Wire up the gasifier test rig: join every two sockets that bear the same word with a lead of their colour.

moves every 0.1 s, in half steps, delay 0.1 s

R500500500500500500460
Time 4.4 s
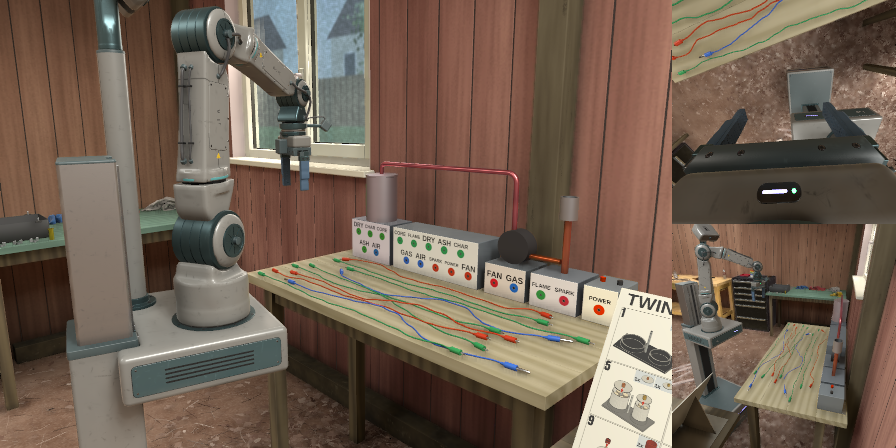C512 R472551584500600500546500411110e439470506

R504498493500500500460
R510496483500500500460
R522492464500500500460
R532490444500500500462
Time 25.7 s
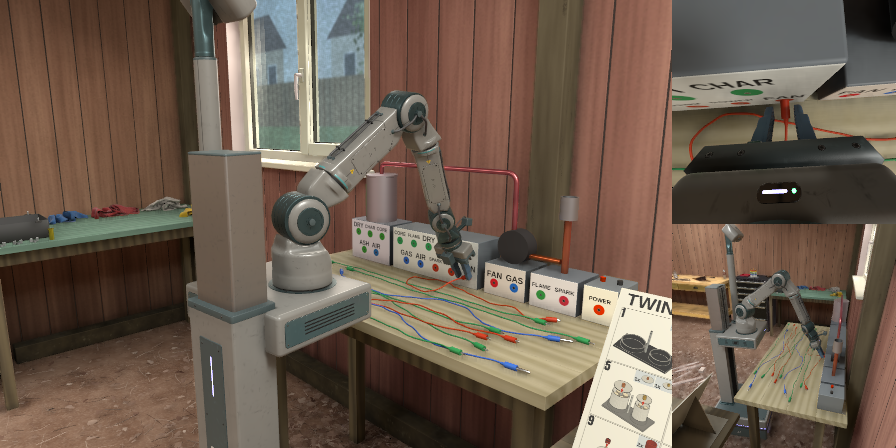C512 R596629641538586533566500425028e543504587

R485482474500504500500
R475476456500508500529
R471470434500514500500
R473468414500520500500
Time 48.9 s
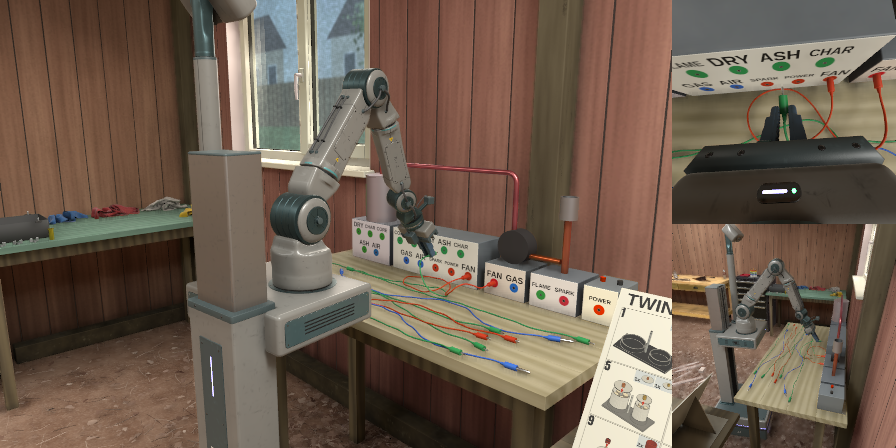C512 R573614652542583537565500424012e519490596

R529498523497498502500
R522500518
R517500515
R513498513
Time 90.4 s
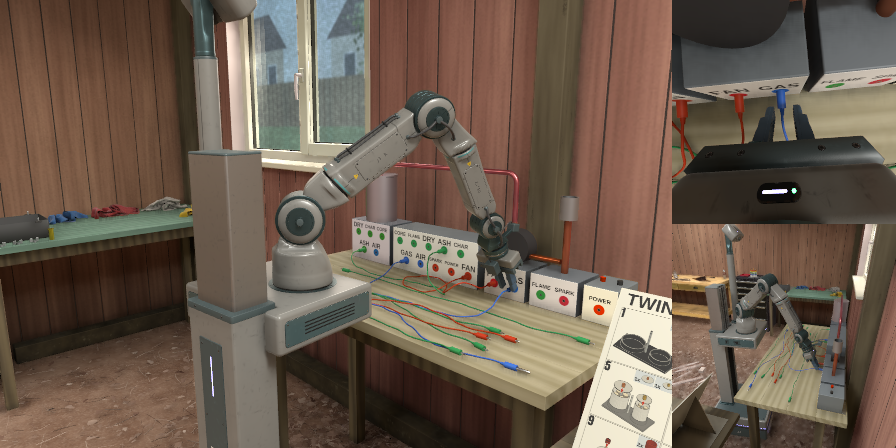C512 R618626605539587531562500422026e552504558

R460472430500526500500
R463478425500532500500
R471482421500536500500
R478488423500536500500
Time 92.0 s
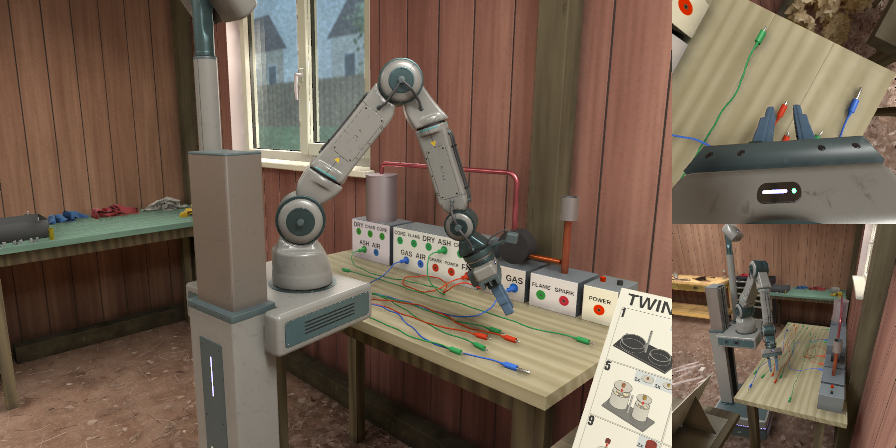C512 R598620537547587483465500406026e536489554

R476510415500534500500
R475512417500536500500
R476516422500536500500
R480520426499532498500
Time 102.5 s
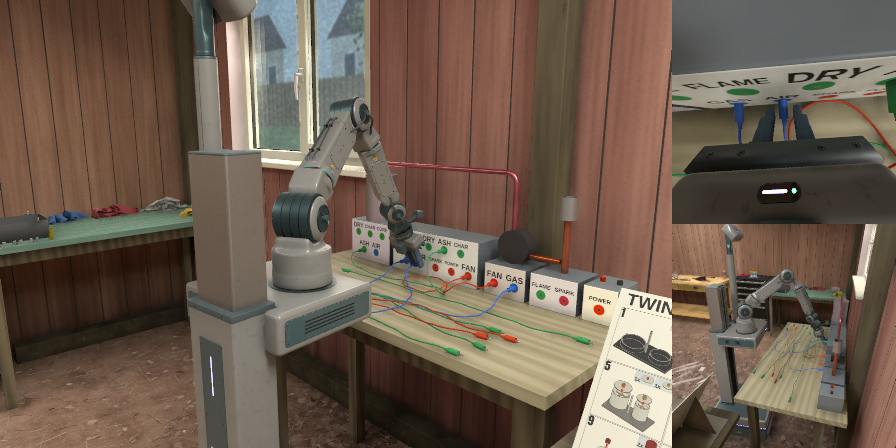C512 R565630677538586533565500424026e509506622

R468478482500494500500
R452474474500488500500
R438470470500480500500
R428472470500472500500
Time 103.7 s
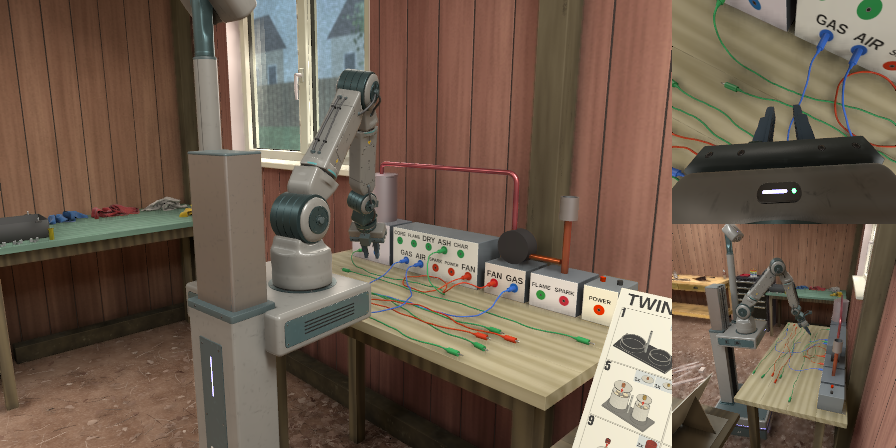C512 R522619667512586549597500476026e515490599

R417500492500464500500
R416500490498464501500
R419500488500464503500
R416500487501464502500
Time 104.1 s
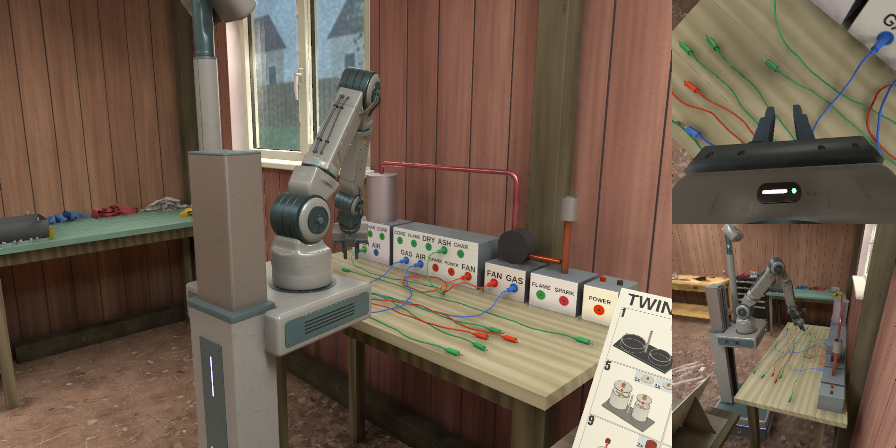C512 R505619664499586550600500502026e515489598

R415502486500464500500
R413502487500464500500
R415506486498464501500
R418508486498464501500
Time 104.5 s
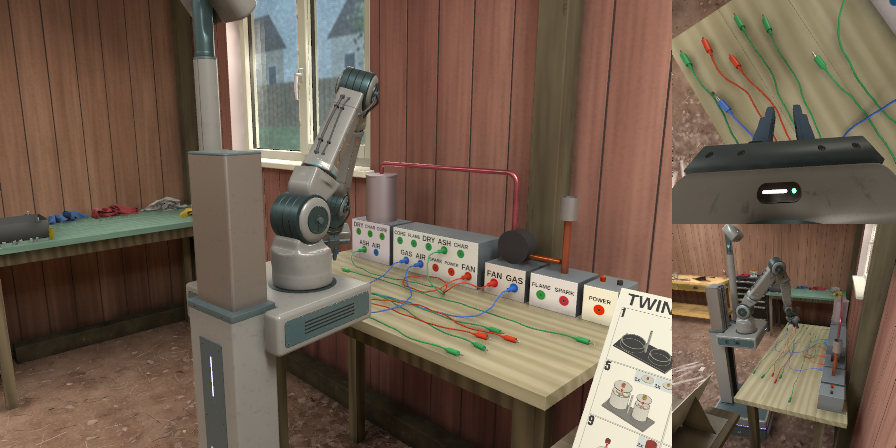C512 R486620661485587548596500529026e513490600

R418510486500464500500
R419514488501464502500
R424516488501466502500
R435520492498472501500
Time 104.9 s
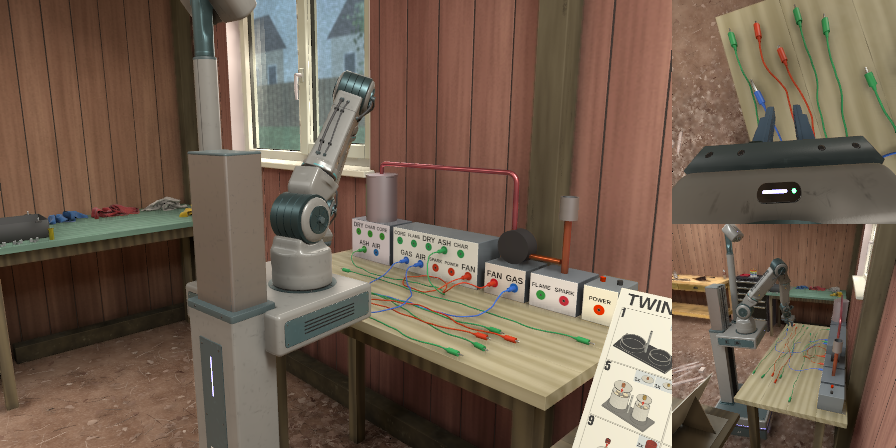C512 R469623658473586543585500553026e511493606

R446520497500478500500
R462520497500484500500
R479514499
R490508500500496500500
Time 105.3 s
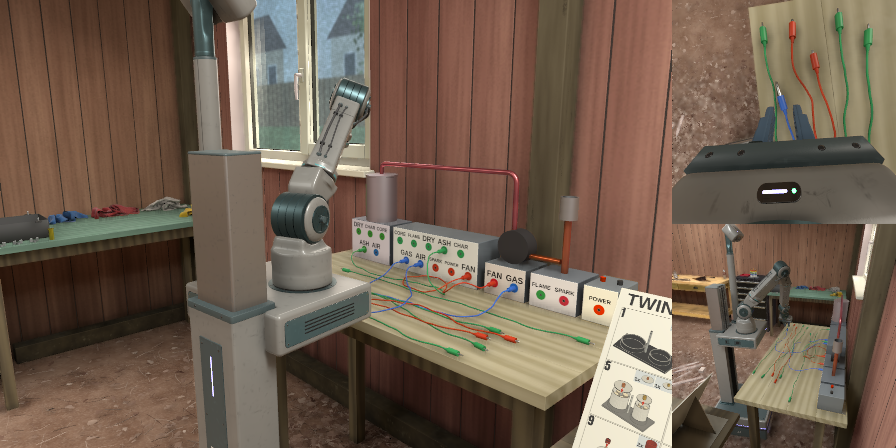C512 R461626658468586539578500563026e509497612

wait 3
R500500500
hold
hold
R498510507
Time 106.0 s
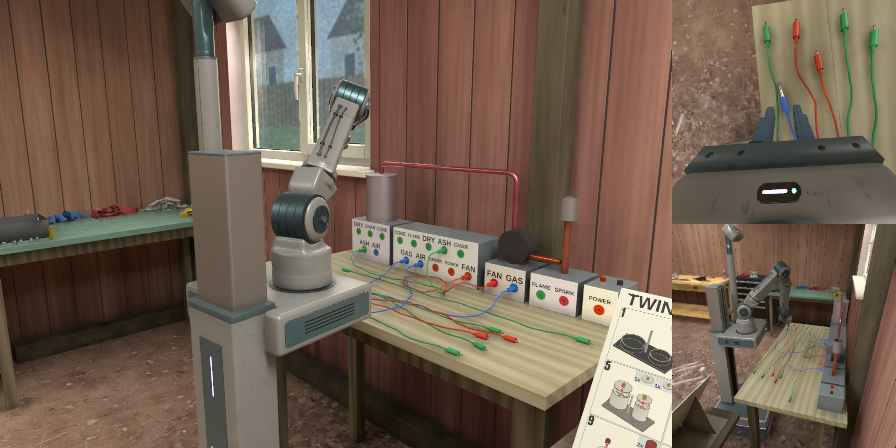C512 R460627658468586539577500563026e509497612

R494522512500498500500
R494532515499496498500
R495536509
R498530504500498500500e510530525
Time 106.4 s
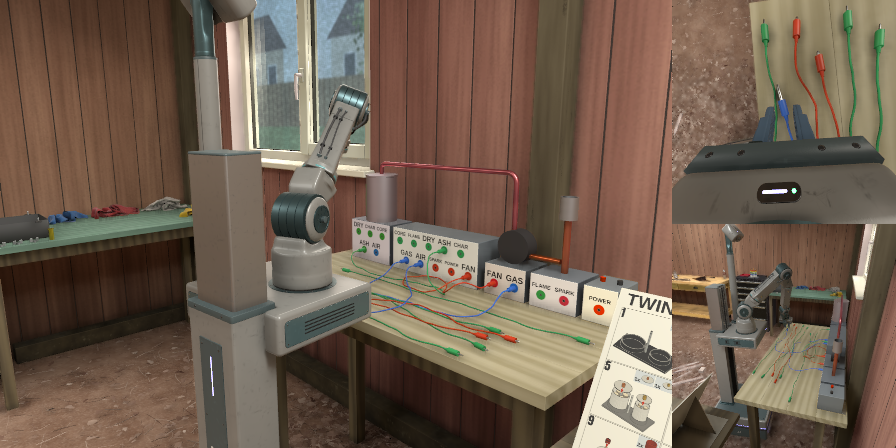C512 R459632660468587538576500565026e508502618

R501522502e514522514
R505510503e509512505
R508504507
R510500510
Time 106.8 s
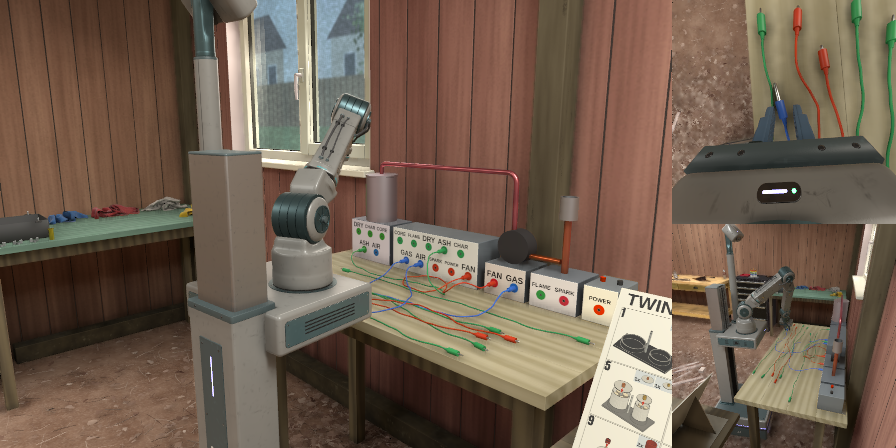C512 R459636661467587538576500565026e510506620

R512500509
R507508505
R503516500
R500514500
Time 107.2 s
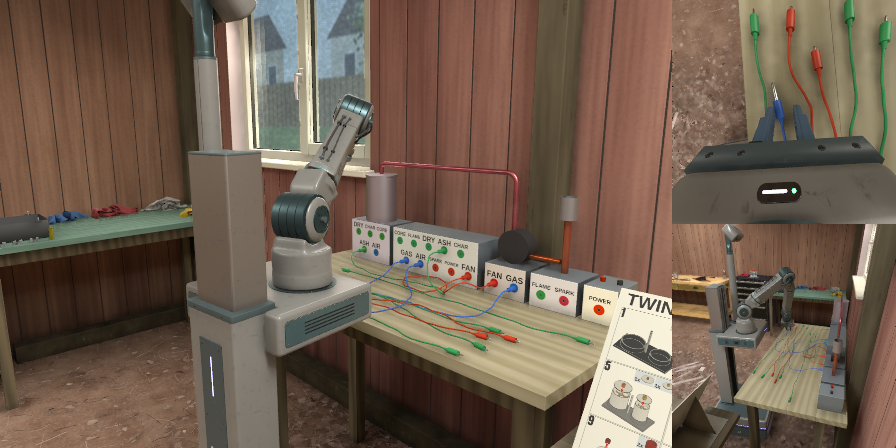C512 R461637663467587538576500565026e512507621

hold
R500504500500500500474
hold
hold
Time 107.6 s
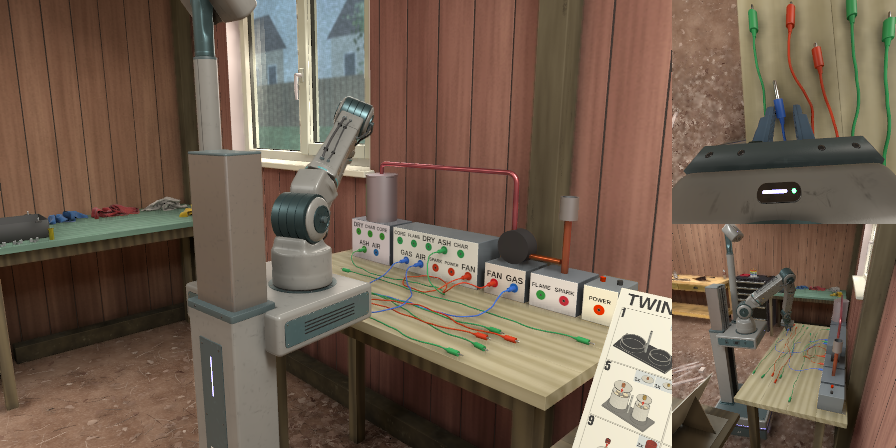C512 R461638663467586538576500565012e512508621

hold
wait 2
R502498499499500498504
R506490501499502498500
R510476503500506500500
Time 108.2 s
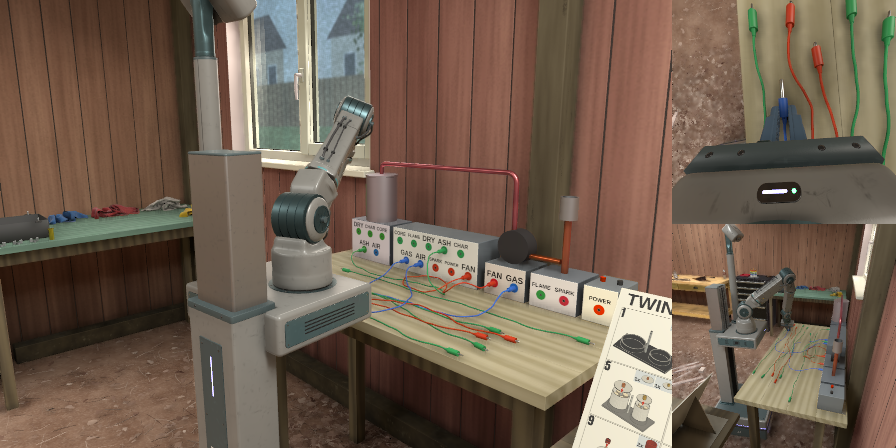C512 R462637663468587538576500565012e511506620

R515464506501512502500
R523458510500520500500
R527458515500526500500
R532462521500532500500
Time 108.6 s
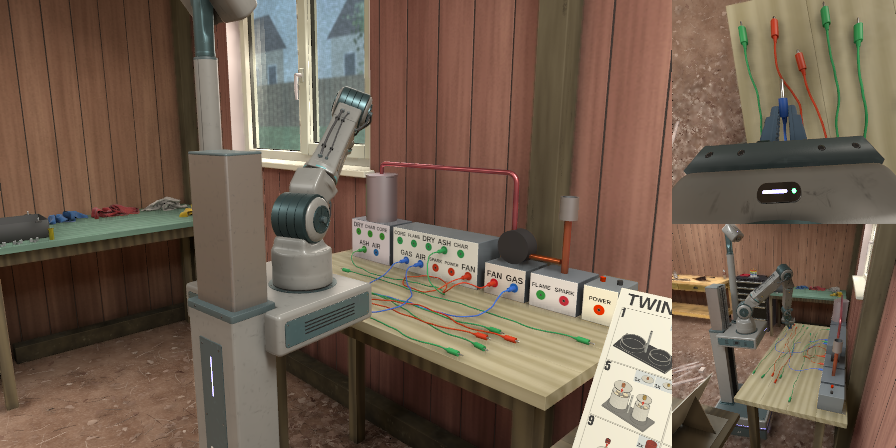C512 R466629665473587542584500554012e509499614

R535468526500534500500
R538472529500536500500
R540478532500536500500
R543482535502536499500
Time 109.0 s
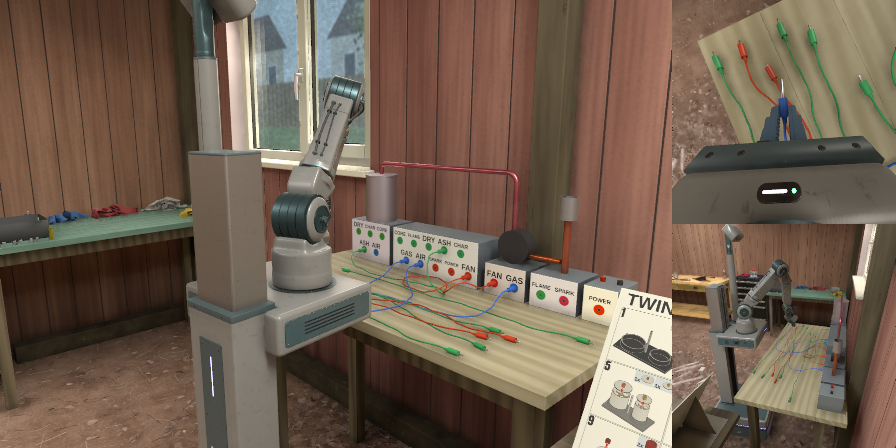C512 R474623671484587547595501530012e503493610

R544486536502536499500
R544490539500536500500
R545494538499536498500
R545496538499536498500
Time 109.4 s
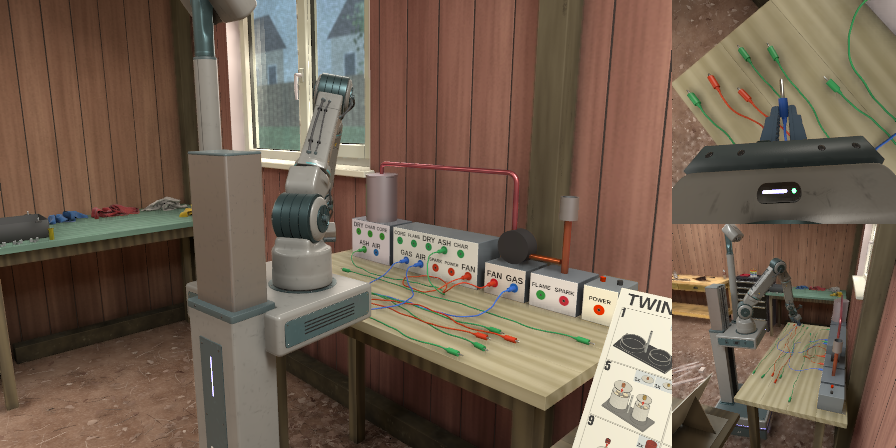C512 R484621679498587550600501504012e495492611

R545498538502536499500
R547502537502536499500
R547506537500536497500
R545508538499536498500
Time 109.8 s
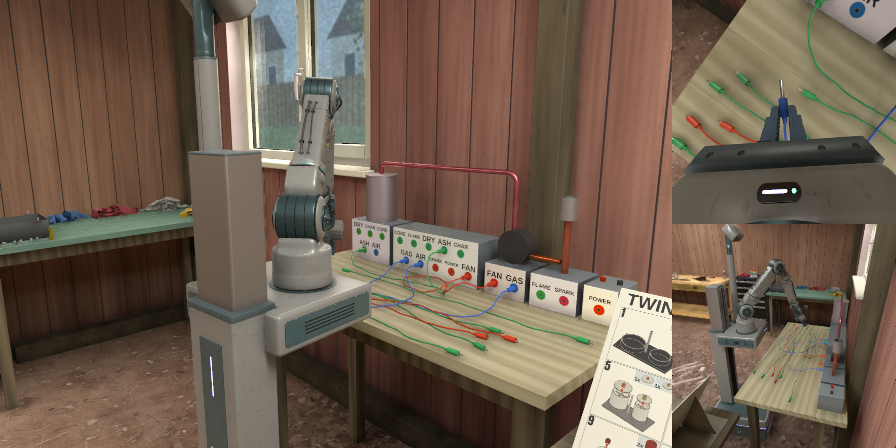C512 R493621687511587549597500477012e485494616

R544508536500536500500
R546512535502536499500
R546514535502536499500
R544514536500536497500
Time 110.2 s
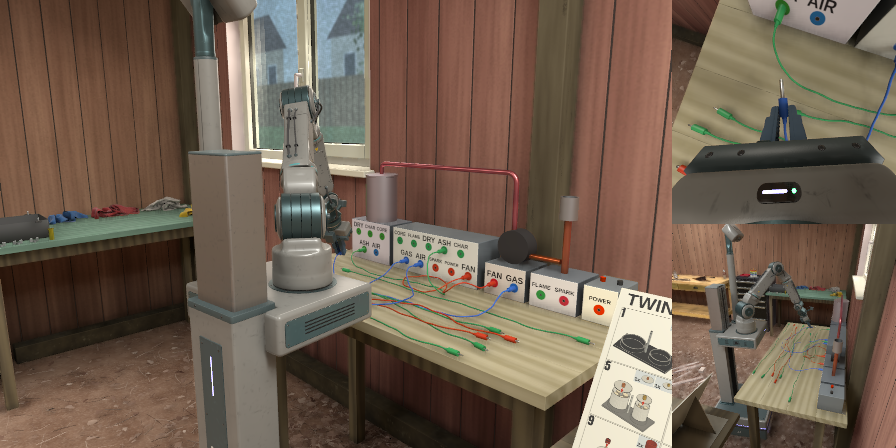C512 R503624695524587544588501452012e469501623

R544512536500536497500
R543512538502534499500
R544514536502532499500e428592534
R543514532502526499500e454582532
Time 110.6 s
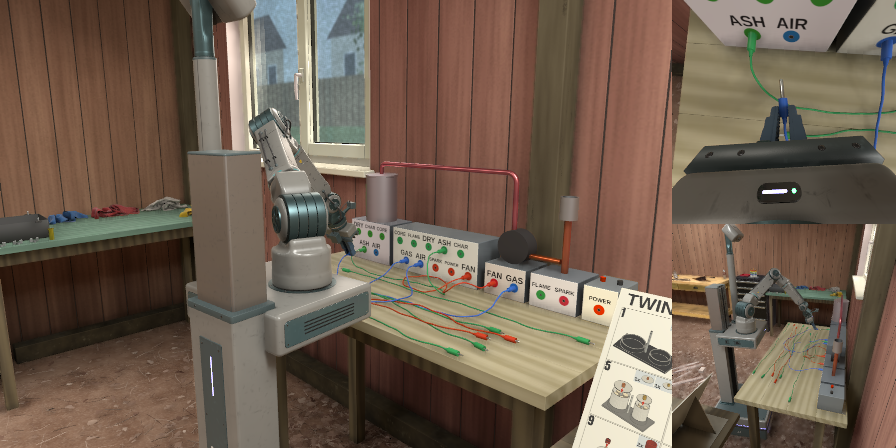C512 R512627703534587536572500431012e448520631

R534514527502518499500
R525512519502510499500
R519508511500506500500
R509504505500502500500
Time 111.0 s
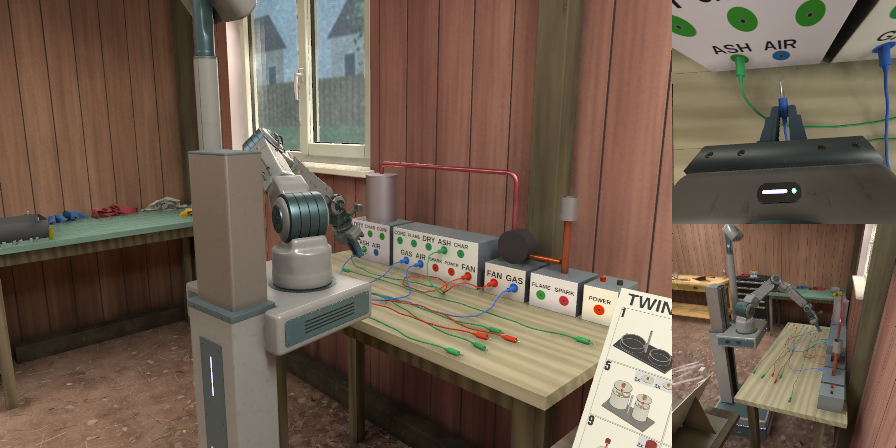C512 R518630707538587533565500424012e446529635

hold
hold
hold
hold
R509500505
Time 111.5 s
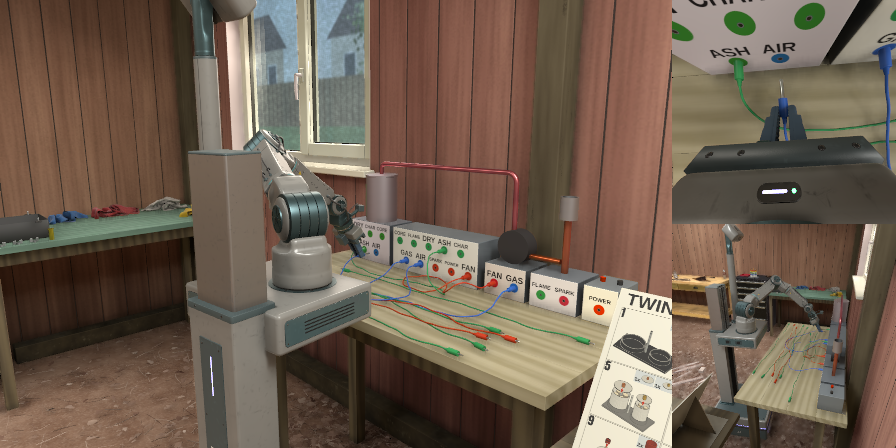C512 R518630708538587533565500424012e446530636

R518502514
R523504520
R525502521
R525500519
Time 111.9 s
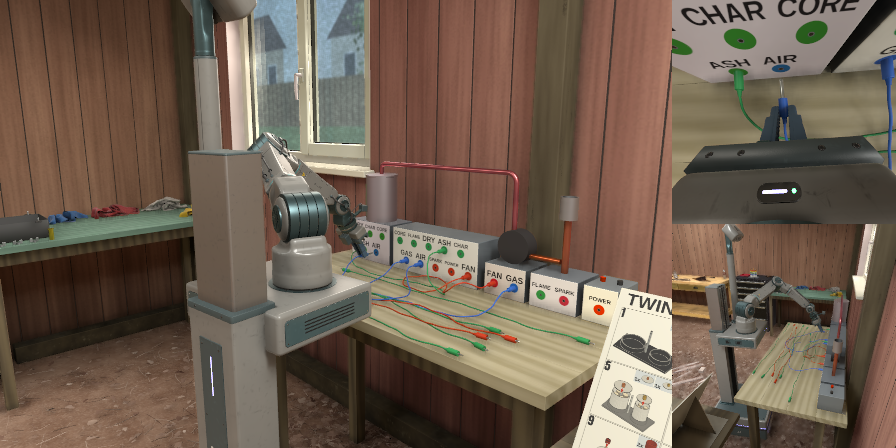C512 R522631711538587533565500424012e450533638

R522500518
R521500517
R521500517
R521500517
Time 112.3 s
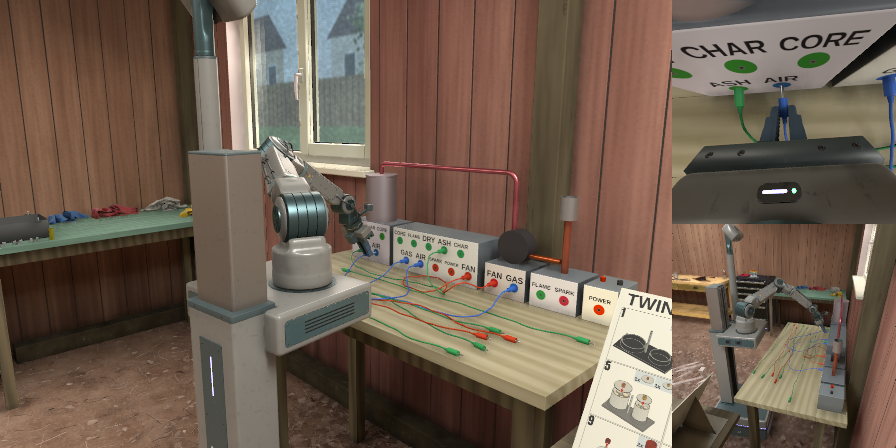C512 R527631715538587532565500424012e454535640

R522500518502500499500
R519500518503500498500
R522498518505500493500
R518498516
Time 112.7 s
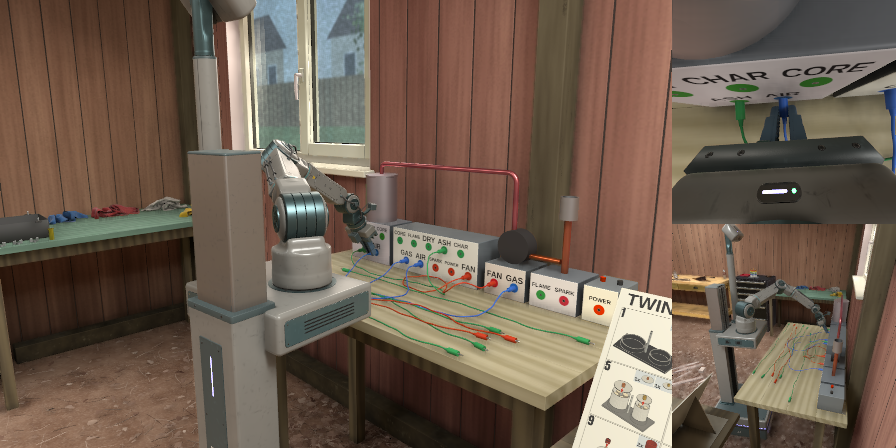C512 R530631718539586533565500424012e456538642

R519498518
R522498518506498495500
hold
hold
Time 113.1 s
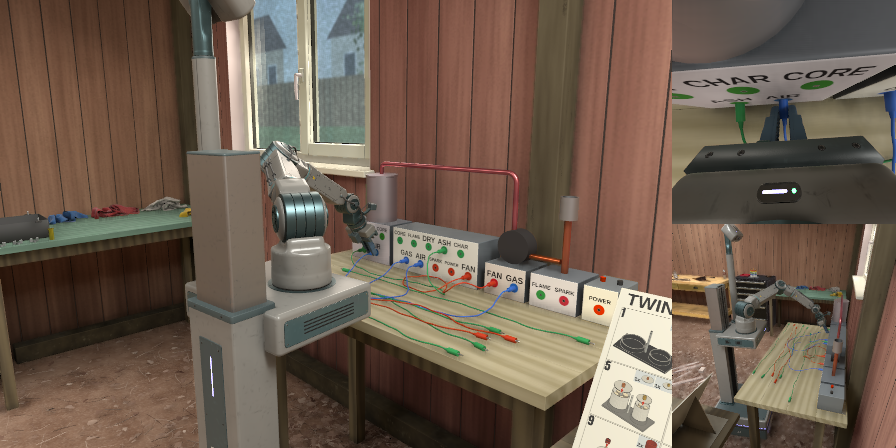C512 R530631718539586533565500424012e456538642

hold
R520498515
hold
R520498515
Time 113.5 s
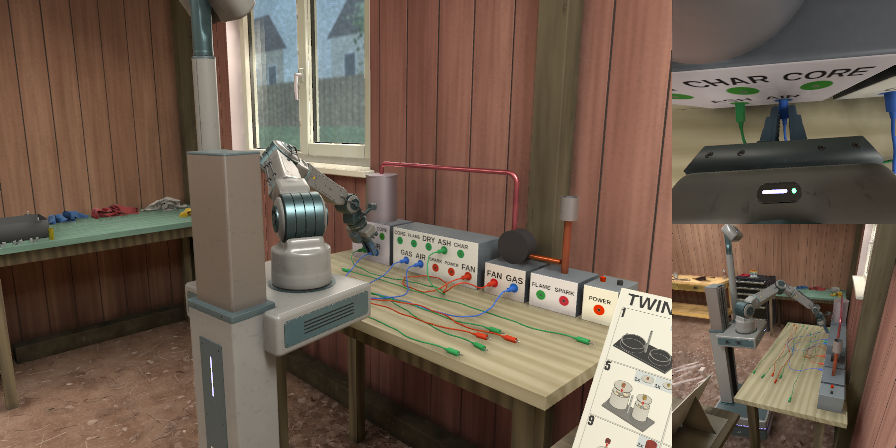C512 R530631718539586533565500424012e457538642

hold
hold
R514498512503500498500e497512502
R509500505502500499500e496508501
R502500503502500499500e496500498
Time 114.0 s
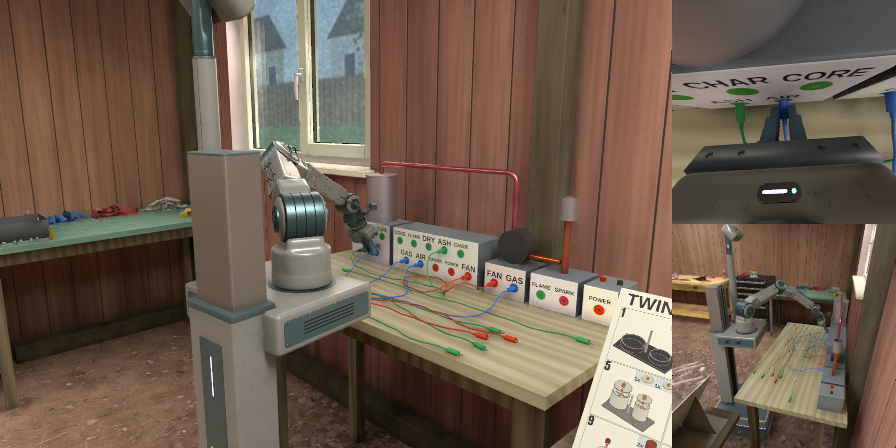C512 R530631718538586533565500424012e456539642

R499500498500500500500
R500500497
R500500497
R499500498
hold
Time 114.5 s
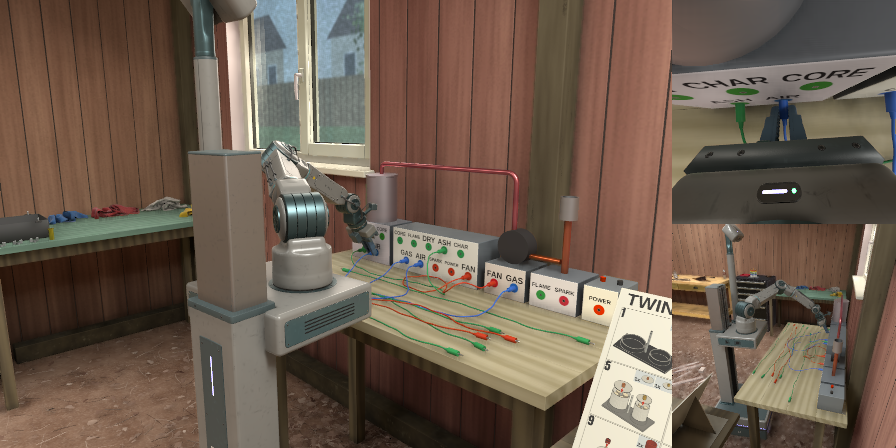C512 R530631718538586533565500424012e456538642

R498500497498500501510
hold
hold
hold
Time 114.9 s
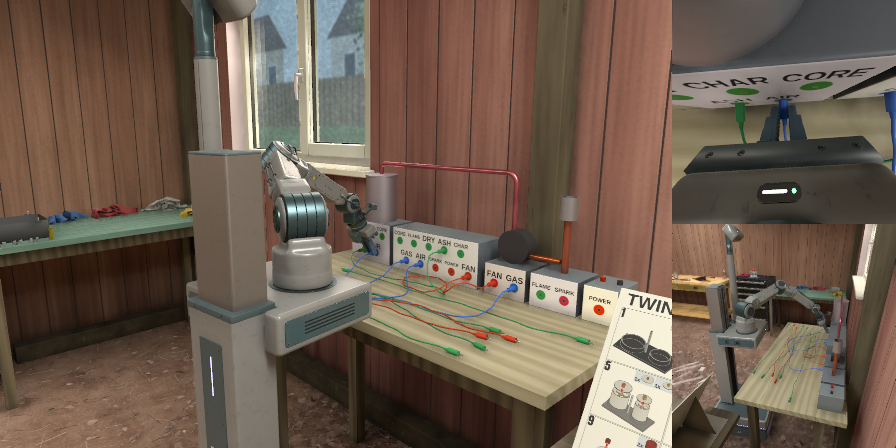C512 R530631718538586533565500424012e456538642

R498500497
hold
R499498498500500500504
R499496496
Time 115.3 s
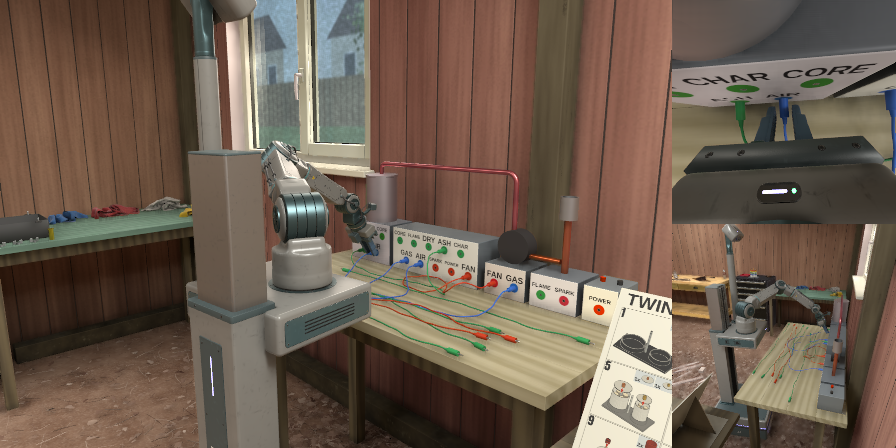C512 R529631718538587533565500424026e455538641

R495490491
R485484484500496500500
R478482479500492500500
R476482476500484500500
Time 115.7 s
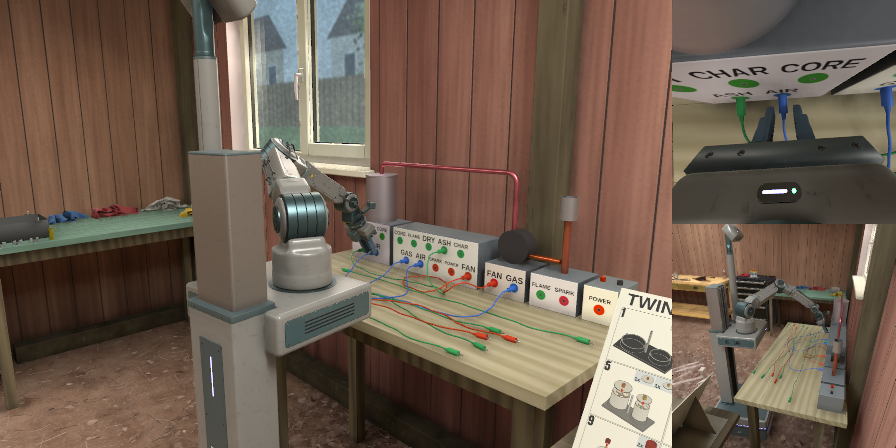C512 R527628715537586533567500426026e454532639

R476484476500476500500
R479486476498470501500
R480490478498466501500
R481492479498464501500
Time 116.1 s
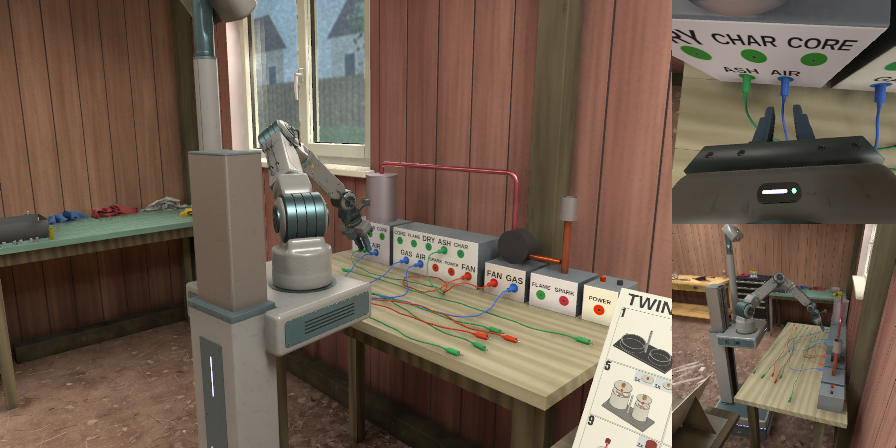C512 R522625710530587540580500439026e463517634

R481494479498464501500
R481494479498464501500
R481494479498464501500
R482496481500462500500
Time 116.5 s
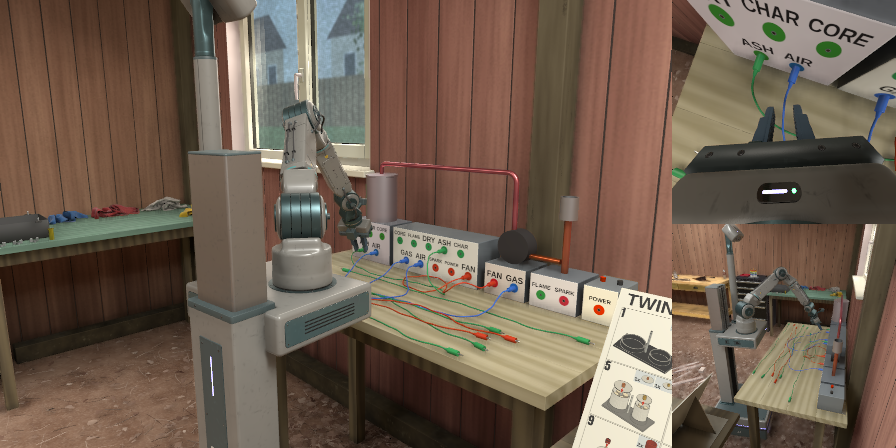C512 R518623706519587546593500463026e483505627

R482498481500462500500
R484498482498462501500
R481498482498464501500
R484498482500464503500
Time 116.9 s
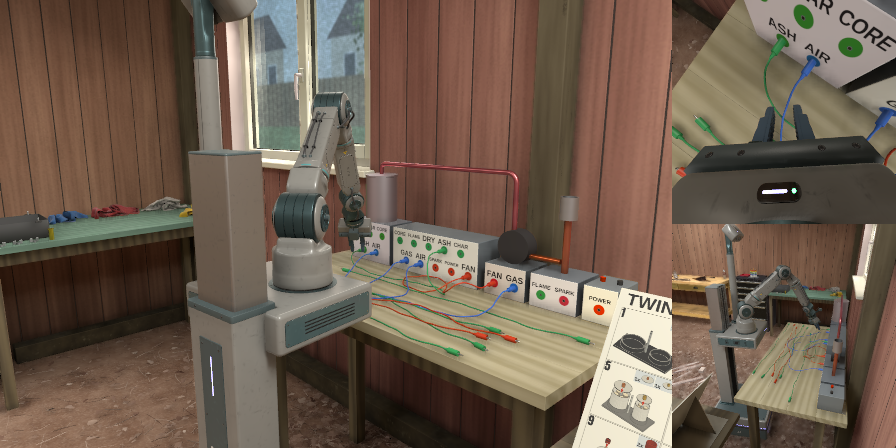C512 R514622702506587549599499490026e501502621

R487500480500464503500e557500478
R488502482500462500500e545502482
R485504484500462500500
R486506483498464501500
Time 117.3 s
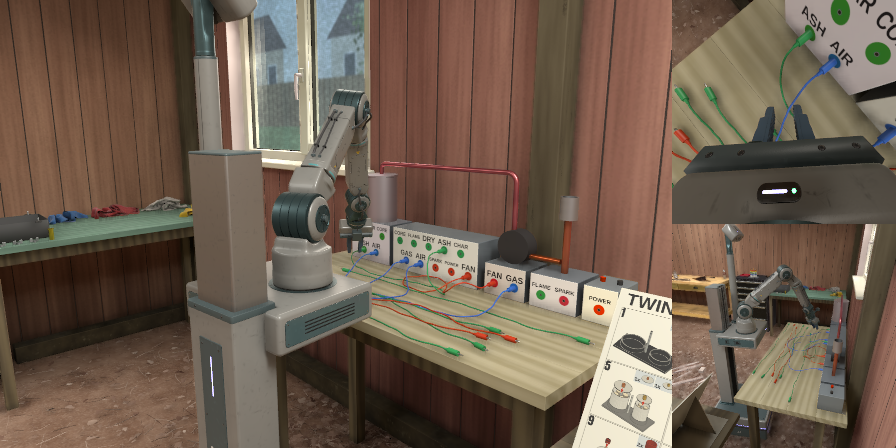C512 R511622698492587549598499517026e512502616

R486506483500464503500
R488504484501464502500
R489506483500464500500
R488508484500464500500
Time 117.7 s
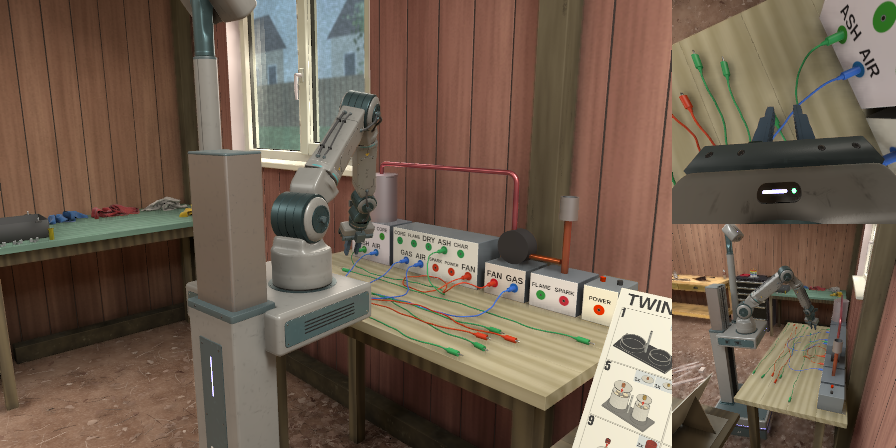C512 R509623695479586546590500543026e517504615

R488510484498466501500
R490512485498472501500
R489514489500478500500
R489512493500486500500
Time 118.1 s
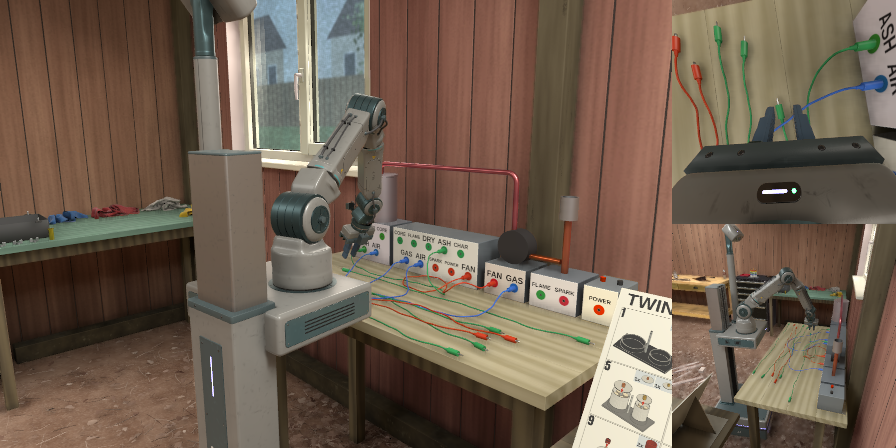C512 R506626691469587539578500563026e521506615

R495510497500492500500
hold
hold
hold
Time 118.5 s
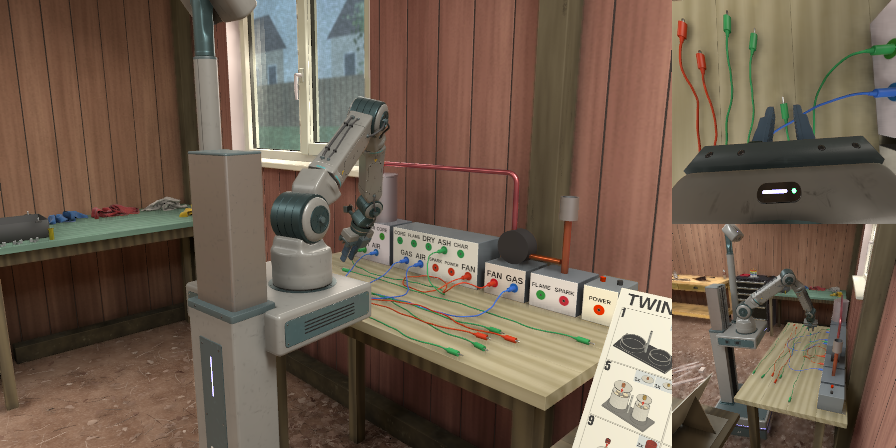C512 R505627691467587537575500567026e521507616

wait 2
R499510498500502500496
R499522498500504500500
R499532498
R499534498500502500500
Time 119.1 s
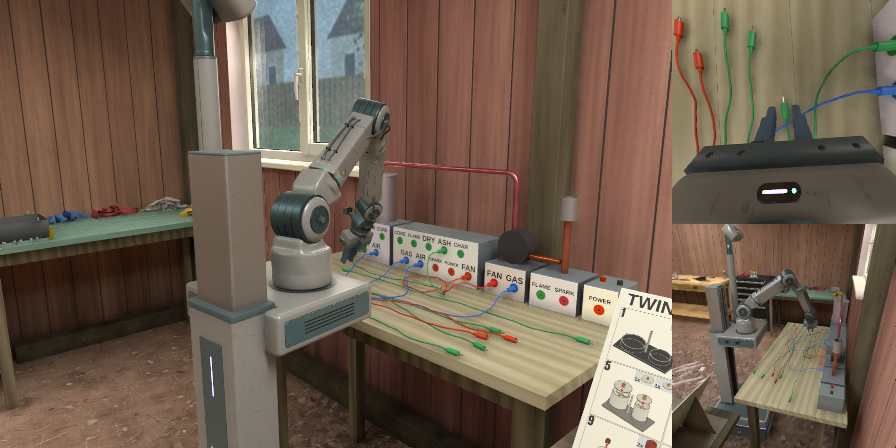C512 R505630691467587538576500565022e523510617

R499528498
R499516498
R496508495
R490502490
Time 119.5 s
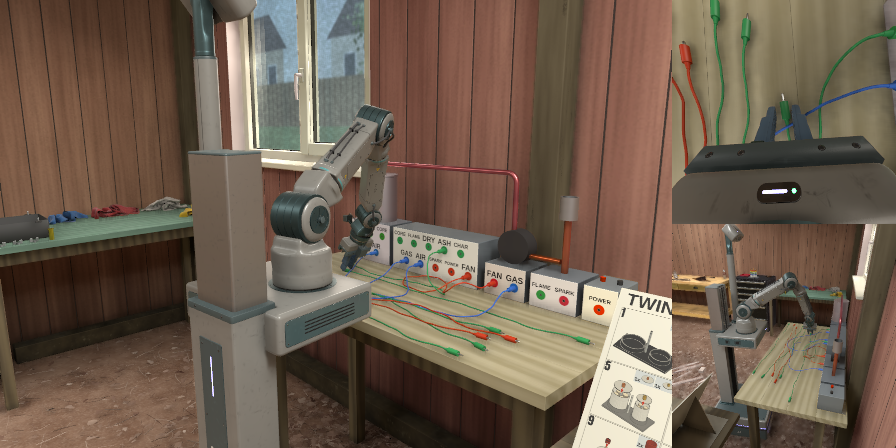C512 R505636690468587538576500565022e526513618

R486500488
R487500490
R492510493
R498516497
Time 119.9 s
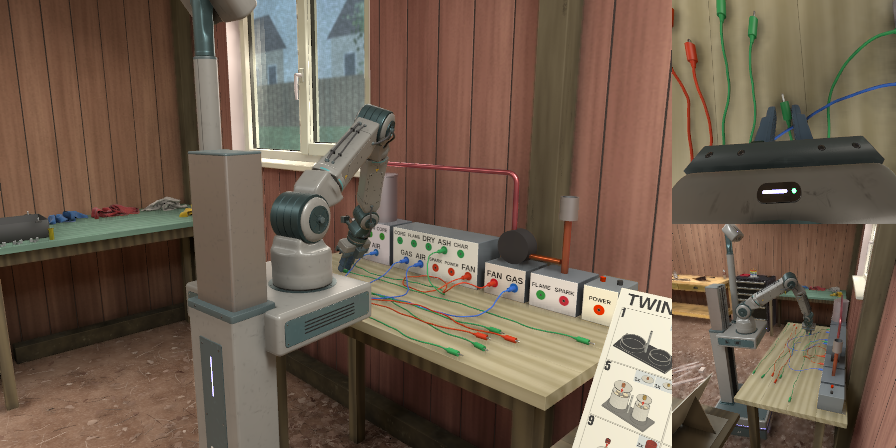C512 R502636688468587538576500565022e526513617

R499512498
hold
hold
R500506500500500500478
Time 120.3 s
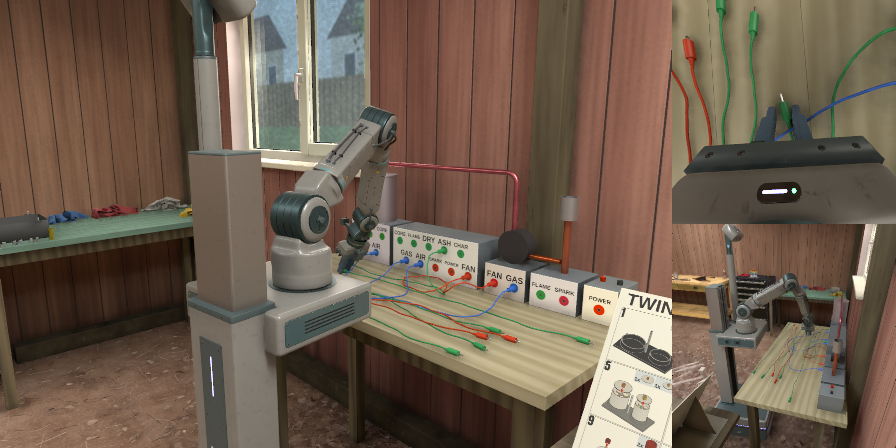C512 R502637688468587538576500565022e527514617

hold
hold
hold
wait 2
R504498499500502500504
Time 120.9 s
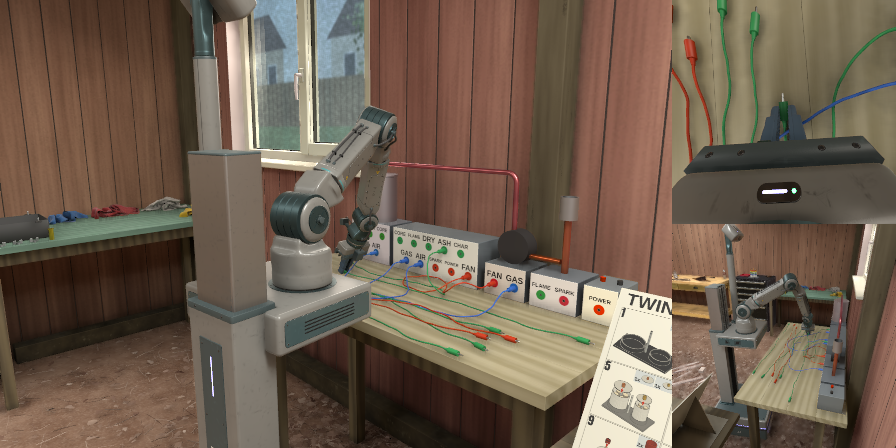C512 R502637688467586538576500565011e527514617

R506490498
R511478494500504500500
R515468490500510500500e485468484
R520462489500520500500e487462477
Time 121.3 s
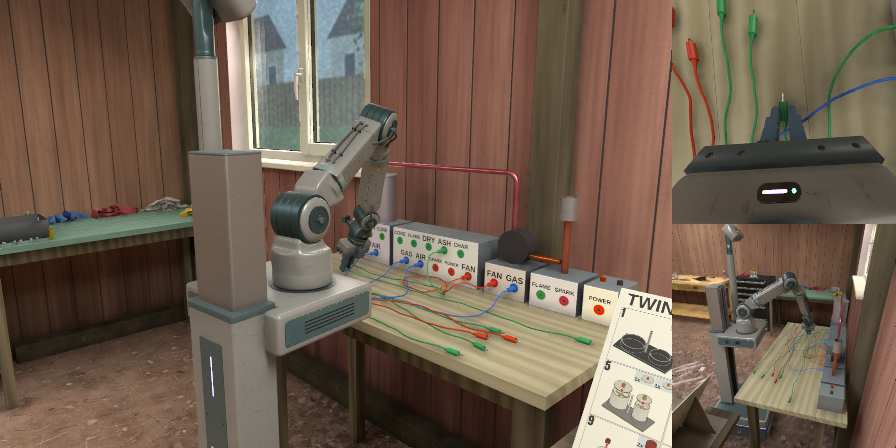C512 R504633687469586539579500562012e526510615

R520462489500526500500
R524466486500530500500
R526470487500534500500
R528474488500536500500
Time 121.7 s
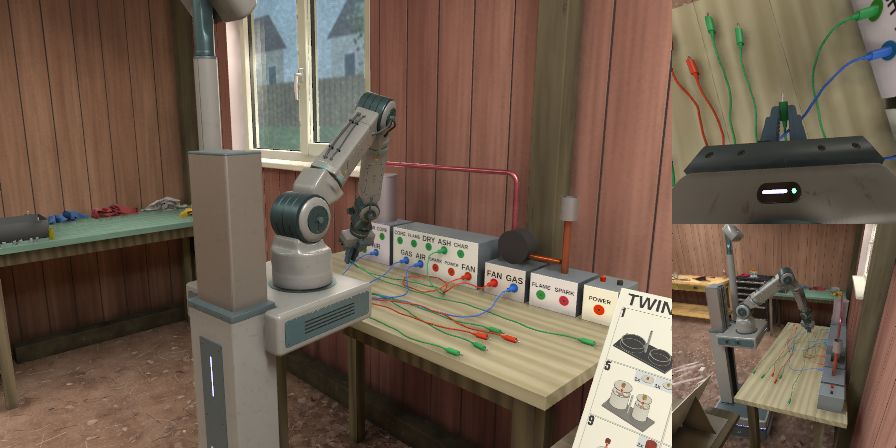C512 R509626684478586545590500543012e526503608

R527476486500536500500
R530478484500536500500
R532480482499534498500
R532482482500534500500
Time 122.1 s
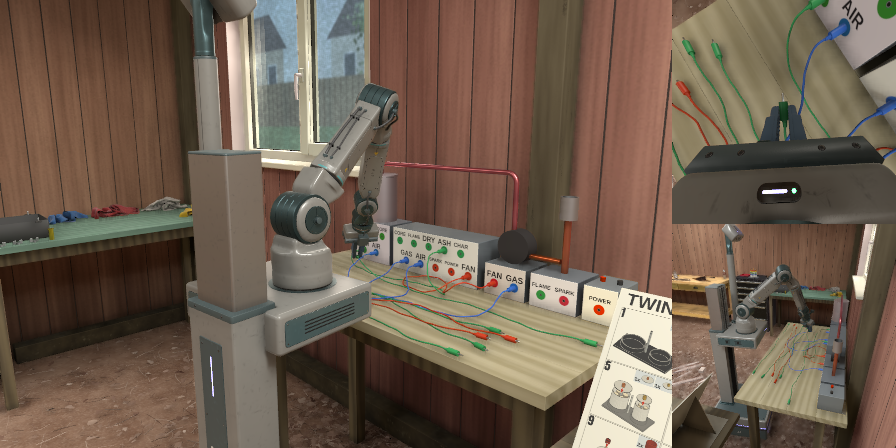C512 R516621681491587549598500518012e526499602

R532482482500536500500
R535484483500536500500
R534486481500536500500
R535486483500536500500e502490480
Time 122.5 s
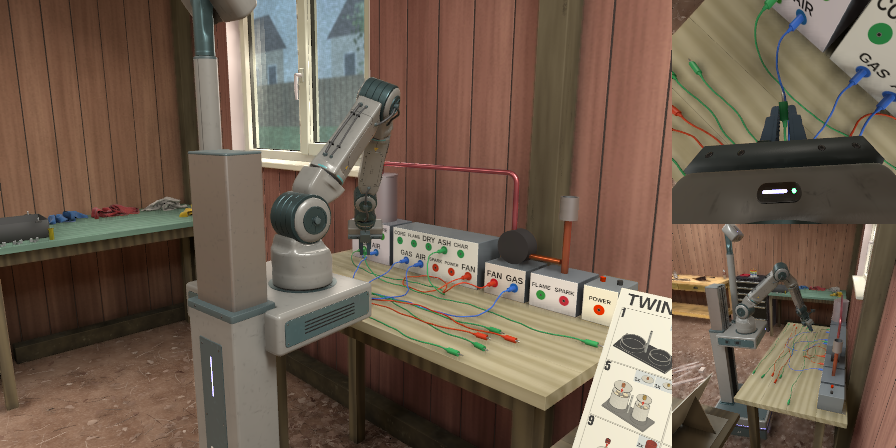C512 R523618677504586550600500491012e527496597

R536486481499536498500e498490484
R538486483499536498500e494490489
R537488486500536500500e489488493
R538488487500534500500
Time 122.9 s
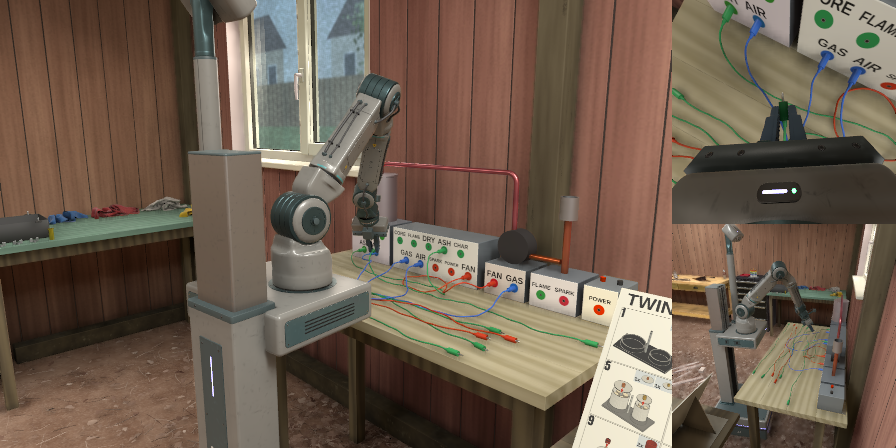C512 R531615674518587547594500465012e526494595

R538490490500534500500
R537492491499536498500
R538494493500536497500
R539494497502534499500
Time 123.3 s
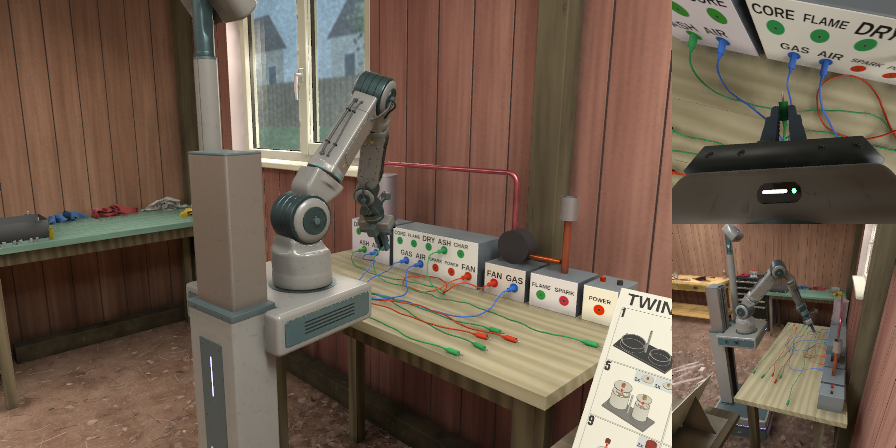C512 R539613672530586541581500441012e524493595

R540496499500532500500
R537500501500528500500
R532502505500520500500
R523502507500512500500
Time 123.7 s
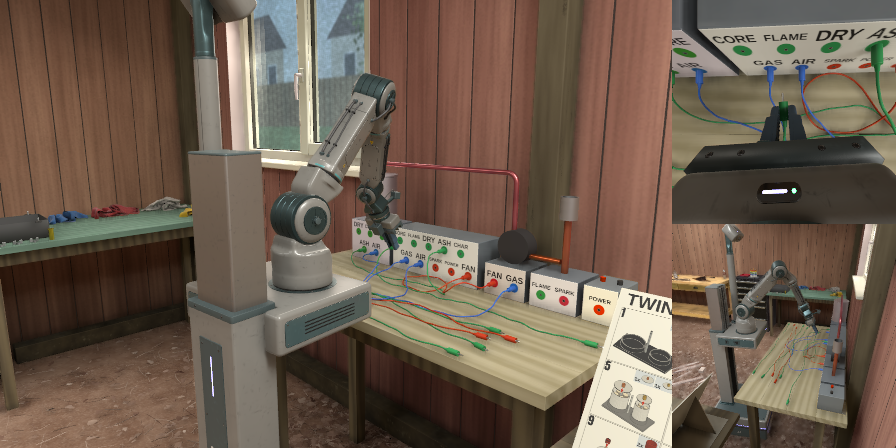C512 R547613673537586534567500426012e524494597

R515502506500506500500
R507502502
R503500500
hold
